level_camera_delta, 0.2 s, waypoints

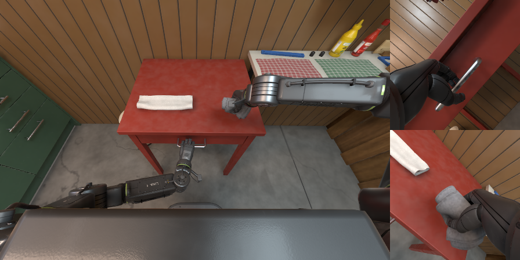R 158 423 368, 0 100 0, -7 0 100, 19, tips 15 31 103, 17 78 107, 3 47 107, -10 60 102, -23 62 92. L -22 643 312, 1 74 67, -22 65 -73, 24, tips 13 -21 105, 18 -57 105, 3 -58 105, -10 -58 102, -24 -59 91. Base. Head 0 57. Camera 1347, 0 84 54, 100 0 0

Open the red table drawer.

R500500500500500500485t500509497i500499500m501493497l500500500 L500499499500500500495t500496499i500502499m500502500r500502500l500501500 B500500500 E500500
